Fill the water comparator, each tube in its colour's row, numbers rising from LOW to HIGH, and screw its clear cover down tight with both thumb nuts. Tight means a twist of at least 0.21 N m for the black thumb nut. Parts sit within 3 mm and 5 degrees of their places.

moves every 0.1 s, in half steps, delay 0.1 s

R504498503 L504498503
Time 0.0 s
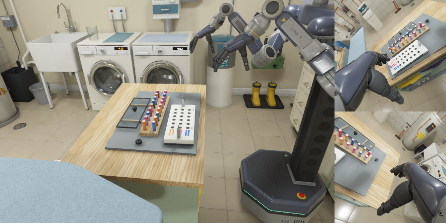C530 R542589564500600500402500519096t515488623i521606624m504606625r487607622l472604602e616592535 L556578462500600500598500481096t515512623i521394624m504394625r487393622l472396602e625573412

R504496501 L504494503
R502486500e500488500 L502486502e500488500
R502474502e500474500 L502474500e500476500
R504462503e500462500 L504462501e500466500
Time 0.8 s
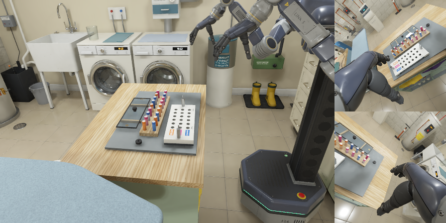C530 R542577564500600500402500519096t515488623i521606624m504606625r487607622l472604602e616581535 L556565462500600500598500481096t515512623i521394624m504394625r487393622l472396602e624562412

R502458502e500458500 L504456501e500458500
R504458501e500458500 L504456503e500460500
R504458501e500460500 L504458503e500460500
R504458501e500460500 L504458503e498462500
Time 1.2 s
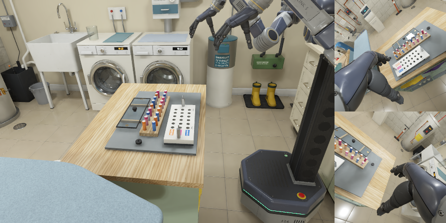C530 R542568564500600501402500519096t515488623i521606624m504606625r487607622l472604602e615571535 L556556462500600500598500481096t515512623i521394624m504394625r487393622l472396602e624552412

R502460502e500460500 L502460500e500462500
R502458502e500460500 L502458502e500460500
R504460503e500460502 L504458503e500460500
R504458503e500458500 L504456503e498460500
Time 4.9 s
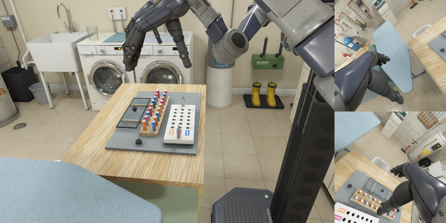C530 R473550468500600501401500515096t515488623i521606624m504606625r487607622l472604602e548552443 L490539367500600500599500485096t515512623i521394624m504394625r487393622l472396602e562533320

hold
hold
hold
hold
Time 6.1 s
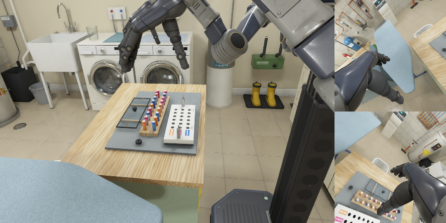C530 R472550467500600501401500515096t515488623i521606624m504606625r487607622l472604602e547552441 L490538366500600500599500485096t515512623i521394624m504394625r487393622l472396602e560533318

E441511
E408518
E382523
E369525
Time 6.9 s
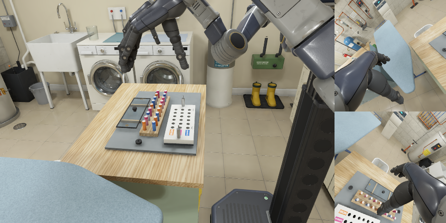C530 R472550467500600501401500515096t515488623i521606624m504606625r487607622l472604602e547552441 L489538366500600500599500485096t515512623i521394624m504394625r487393622l472396602e560533318

hold
hold
hold
hold
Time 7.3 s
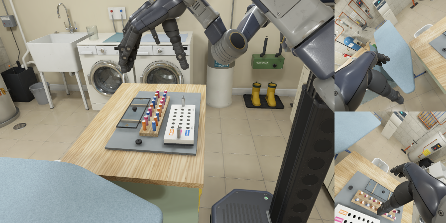C530 R472550467500600501401500515096t515488623i521606624m504606625r487607622l472604602e547552441 L489538366500600500599500485096t515512623i521394624m504394625r487393622l472396602e560533318

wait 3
Rr500497501
Ri501500500m501500500r500476499l501488505
Ri502500500m502500500r501442481l505457504
Ri502500500r502441455l507438480
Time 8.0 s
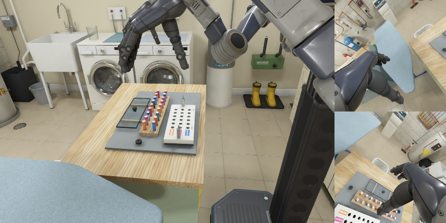C530 R472550467500600501401500515096t515488623i522605624m505606625r487589622l473596606e547552441 L489538366500600500599500485096t515512623i521394624m504394625r487393622l472396602e560533318

Rr503464451l505452456
Rl503480459
hold
Rr500500497l500501492
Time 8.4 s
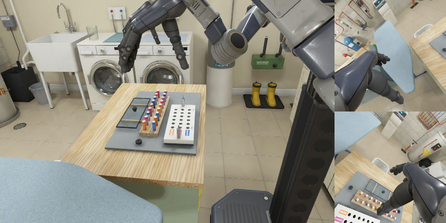C530 R472550467500600501401500515096t515488623i523606624m506606625r490539571l479538565e547552441 L489538366500600500599500485096t515512623i521394624m504394625r487393622l472396602e560533318

Rr500500498
R501498504r500500498
R498496510501498502500r500500498
R493492516502498506500e487506516
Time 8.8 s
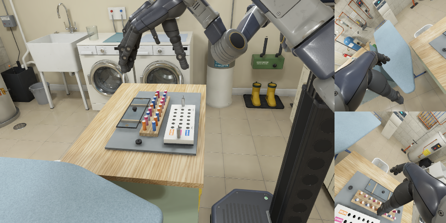C530 R472550467500600501401500515096t515488623i523606624m506606625r490539568l478539560e547552441 L489538366500600500599500485096t515512623i521394624m504394625r487393622l472396602e560533318

R488488523504498507500r500500499e481510524
R483488532505496506500r500501499e474508529
R479486538506494508500e471506534
R477482542506494511500r500501499e470512542
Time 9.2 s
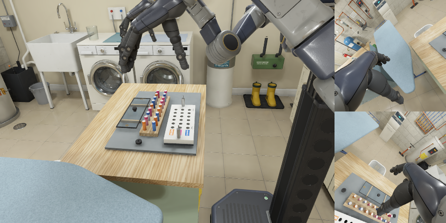C530 R468548472495600504401495512096t515488623i523606624m506606625r490540567l478539560e543554446 L489539366500600500599500485096t515512623i521394624m504394625r487393622l472396602e560533318

R475482549509492511500e468516552
R476484556512490511500e466518559
R475486561513490510500e466518566
R473488566515490509500e469518572
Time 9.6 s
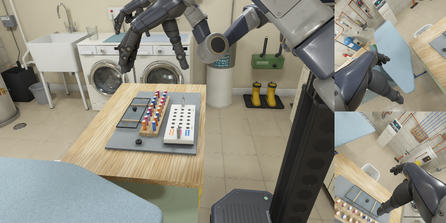C530 R461544483487599511401487505096t515488623i523606624m506606625r490540566l478539560e536557456 L489539366500600500599500485096t515512623i521394624m504394625r487393622l472396602e560533318

R477492570516488507500e472520580
R481498575518486506500e477522589
R484504578518484503500e483522594
R489512581518484500500e490522598
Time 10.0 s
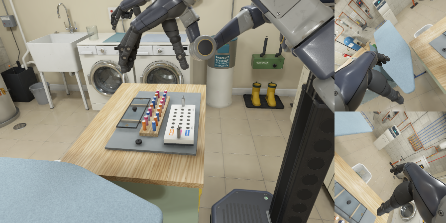C530 R455543499481596523402483493096t515488623i523606624m506606625r490540566l478539560e530561474 L489538366500600500599500485096t515512623i521394624m504394625r487393622l472396602e560533318

R495520582519484498500e500524601
R500528585517482496500e508524602
R506538586515482493500e517524603
R514548587514482489500e527524602
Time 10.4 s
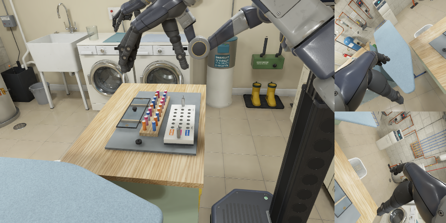C530 R454548518480592534403487478096t515488623i523606624m506606625r490540566l478539560e529566496 L489539366500600500599500485096t515512623i521394624m504394625r487393622l472396602e561533318

R522556588513482487500e535522600
R530560587507482487500e544522595
R539568582503482485500e551520588
R546574579499482483500e559520581
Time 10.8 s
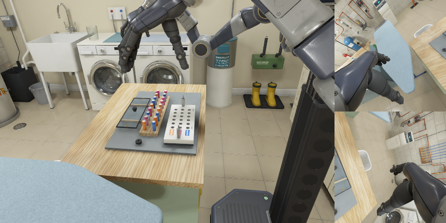C530 R459561537485591539407500464096t515488623i523606624m506606625r490540566l478539560e537571518 L489539366500600500599500485096t515512623i521394624m504394625r487393622l472396602e561533318

R552576574496484483500e564518575
R559574566495486484500e567516567
R564574559490486485500e568516558
R569572552486488486500e570516548
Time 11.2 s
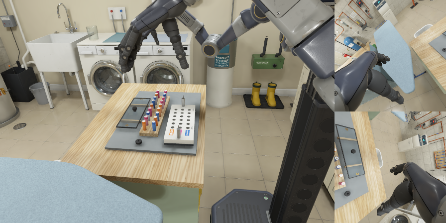C530 R471578552492593535412510453096t515488623i523606624m506606625r490540566l478539560e551575535 L489538366500600500599500485096t515512623i521394624m504394625r487393622l472396602e561533318

R569570544484490487500e570514541
R569564537484490490500e569512534
R568560530482492491500e566512527
R566552524482494494500e560510520
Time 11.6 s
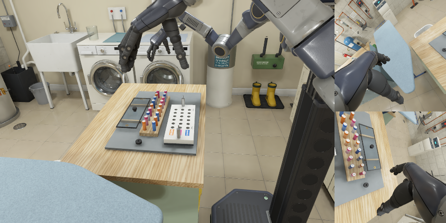C530 R486594561498597524417512445096t515488623i523606624m506606625r490540566l478539560e566579544 L489538366500600500599500485096t515512623i521394624m504394625r487393622l472396602e561533318

R561546518482496497500e557510513
R554540513483496498500e552508509
R548534508483498498500e545506507
R543530506486498499500e537504504
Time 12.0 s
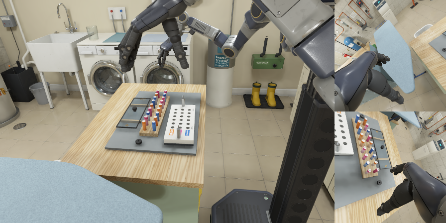C530 R498604564500599511419506441096t515488623i523606624m506606625r490540566l478539560e579581547 L490538366500600500599500485096t515512623i521394624m504394625r487393622l472396602e560533318

R537524504487498500500e531504503
R530516502490500500500e525504503
R523512499492500499500e518502500
R514508499494500499500e510500500
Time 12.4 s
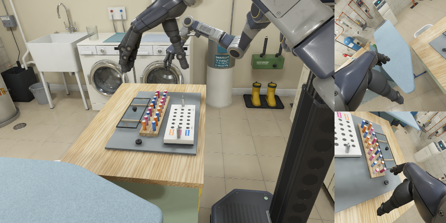C530 R505609564500600502420501440096t515488623i523606624m506606625r490540566l478539560e587583548 L489538366500600500599500485096t515512623i521394624m504394625r487393622l472396602e560533318

R508504501
R504500499
hold
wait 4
R503496500
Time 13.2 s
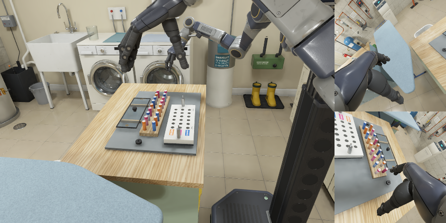C530 R507610564500600500420500440096t515488623i523606624m506606625r490540566l478539560e589583548 L489538366500600500599500485096t515512623i521394624m504394625r487393622l472396602e560533318

hold
hold
hold
R502480496t500506501i500490501m500493500
R500464487t500512501i500485501m500488500
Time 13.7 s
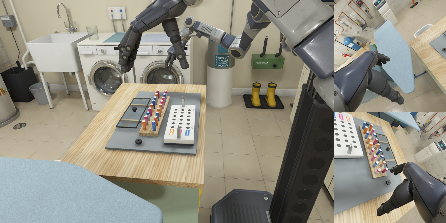C530 R507609564500600500420500440096t515488623i523606624m506606625r490540566l478539560e589583548 L489538366500600500599500485096t515512623i521394624m504394625r487393622l472396602e560533318

R490466459t500512501i501487500m500488500
R479478430500502500500t500513500i501489500m500488500
R473488413t500512500i500488500m500488500
R474494411500502500500t500513500i500488500m500488500e488516482
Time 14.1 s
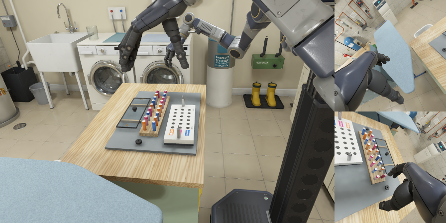C530 R504603556500600500419500441073t515502624i524588625m506592625r490540566l478539560e587583547 L490538366500600500599500485096t515512623i521394624m504394625r487393622l472396602e560533318

R474498411500504500500t500512500i500488500m500488500e488514482
R475498412t500511500i500488500m501488500e484514480
R475500412498502501500t500510500i500488500m501488500e481512480
R473500413498502501500t500509500i500495500m500489500e478510482
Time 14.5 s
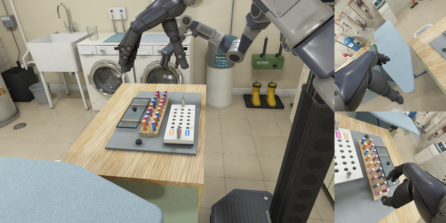C530 R498602536500600501418501442042t515517624i524572625m506576625r490540566l478539560e584587543 L489538366500600500599500485096t515512623i521394624m504394625r487393622l472396602e560533318

R475500412498502501500t500509500i500496500m500495500e473508483
R475498412500504500500t500503500m500496500
R473498413t500499500i500499500m500499500
R473500413t500505499i499496499m500495499r500500499l501500499
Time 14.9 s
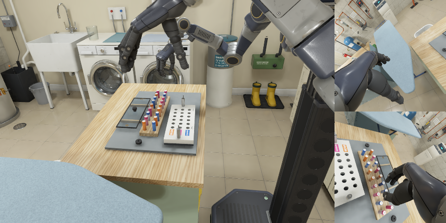C530 R492602516500600500417500444024t515527625i524565626m507566625r490540566l478539560e578589539 L489538366500600500599500485096t515512623i521394624m504394625r487393622l472396602e560533318

R475500412498502501500t500502500i499500500m500499500r500500499
R476500414498504501500t500505499i500498499m500498499
R475502415t500499500i501502500m500502500r500500501e459492484
R475508415501502502500t500499500e458490483
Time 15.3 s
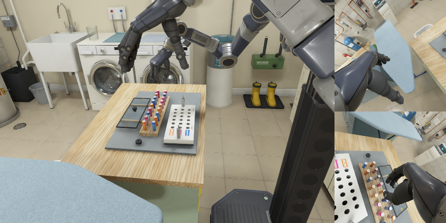C530 R486603497500600500416500446019t515529624i523563625m507563625r490540566l479539559e570589534 L489538366500600500599500485096t515512623i521394624m504394625r487393622l472396602e560533318

R475522419501502502500e464498475
R479538427498502501500e476506471
R486560445498504501500
R491576466
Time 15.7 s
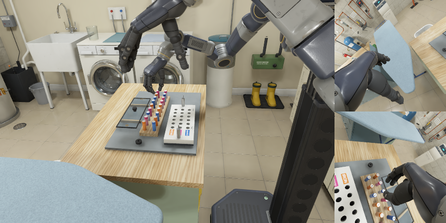C530 R480608479501600500415501447021t515529624i524565625m507565625r490540566l479539559e562588530 L489539366500600500599500485096t515512623i521394624m504394625r487393622l472396602e560533318

R497586484
R502588496498502501500
R503580503
R503566503
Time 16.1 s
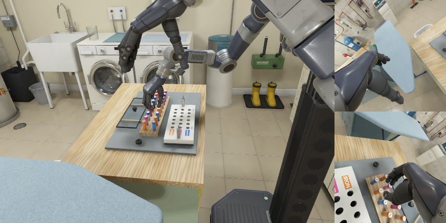C530 R478626474500600500414500449021t515529624i524565625m507565625r490540566l479539559e566593524 L489538366500600500599500485096t515512623i521394624m504394625r487393622l472396602e561533318

R501546502e509506495
R503530500e504502499
R503514503
hold
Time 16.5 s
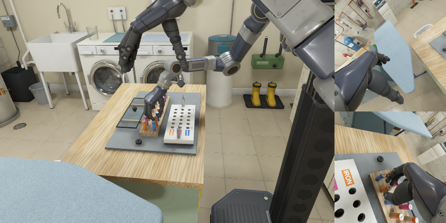C530 R478637474500600500414500449021t515529624i524565625m507565625r490540566l479539559e569595522 L489538366500600500599500485096t515512623i521394624m504394625r487393622l472396602e560533318

hold
R503498500
Rt500503500i500497500m500496500
Rt500504500i500496500
Rt500504500m500495500
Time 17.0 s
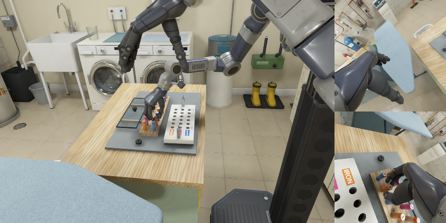C530 R478638474500600500414500449018t515530624i524563625m507563625r490540566l479539559e570595522 L489538366500600500599500485096t515512623i521394624m504394625r487393622l472396602e560533318

Rt500503500i500496500m500495500
Rt500503500i500496500m500495500
Rt500499500i500496500m499500500
Ri500496500m500501500
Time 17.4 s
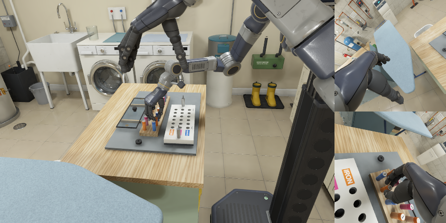C530 R478638474500600500414500449011t515532624i524558625m507559626r490540566l479539559e570595522 L489538366500600500599500485096t515512623i521394624m504394625r487393622l472396602e560533318

Ri500496500
Ri500496500
Ri499495500
Rt500503499i499499499m500498499r500500499
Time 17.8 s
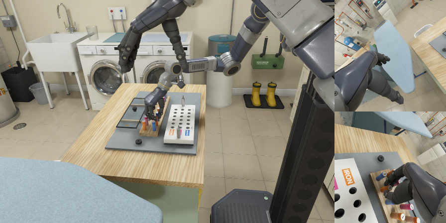C530 R478638474500600500414500449011t515531624i524554625m507560626r490540566l479539559e570595522 L489538366500600500599500485096t515512623i521394624m504394625r487393622l472396602e560533318

Rt501507498i499498498m500496498r500500497l500501498
R501496502t501506499i499500499l500500498
R501478502t500506499i499498500r500500497l500500497
R503456503t500506499r500500497
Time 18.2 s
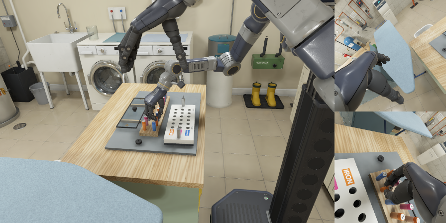C530 R478637474500600500414500449009t515533624i523554625m507559625r490540564l479539557e570595522 L489538366500600500599500485096t515512623i521394624m504394625r487393622l472396602e560533318

R508430506500506500500i500496499m499496499r500500497l501501498
R513414513500510500500t500507498r500500497l501501498
R529416533500512500500t500508498m499495498r500500497l500501498
R546430553500512500500t500509498m500494498l500500498e526502520
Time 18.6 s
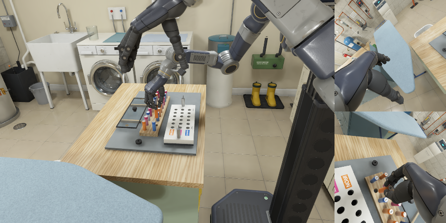C530 R480621476499600500412499453007t515533624i524553625m506559625r490540560l479540554e568594524 L489539366500600500599500485096t515512623i521394624m504394625r487393622l472396602e560533318

R560456570500512500500t500510497i499496498r500501497l500500498
R567482579502510499500m500493497l500501498
R570508580500510497500t500510497m500492497
R566526575500510497500r499501499
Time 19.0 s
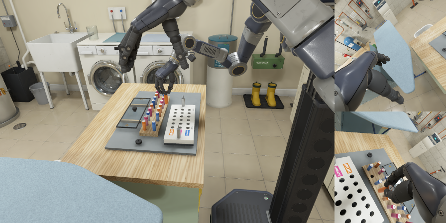C530 R493613491499600500408499461006t515534624i524552624m506559626r491541557l479541552e579597525 L490538366500600500599500485096t515512623i521394624m504394625r487393622l472396602e560533318

R550546558
R533560537500502500500
R518558519t499508498i499498500r500501499l500501499
R507544505502500499500t499507498i499499500m499493497
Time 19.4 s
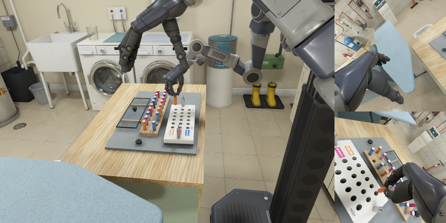C530 R502624502499600499406499465006t515534624i524552624m507559626r490542557l478541551e595604511 L490538366500600500599500485096t515512623i521394624m504394625r487393622l472396602e560533318

R503522500
Rr500501500
Rl500500501
hold
R503500500
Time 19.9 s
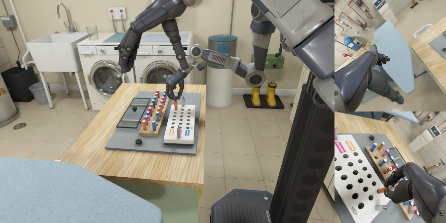C530 R502628502500600500406500465006t515534624i523552625m506559626r490543556l478542551e597604506 L489538366500600500599500485096t515512623i521394624m504394625r487393622l472396602e560533318

hold
R501502502
R501506502
R501508502
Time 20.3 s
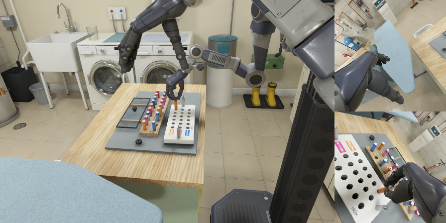C530 R502629502500600500406500465006t515534624i523552625m506559626r490543556l478542551e597605506 L489538366500600500599500485096t515512623i521394624m504394625r487393622l472396602e560533318

R501510502
R501510502
R503510500
R503506500
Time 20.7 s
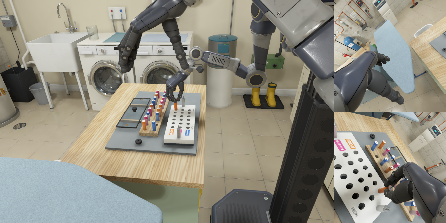C530 R502631502500600500406500465006t515534624i523552625m506559626r490543556l478542551e597605505 L489538366500600500599500485096t515512623i521394624m504394625r487393622l472396602e560533318

R503502500
R503500500
Rt498507498i500499500
hold
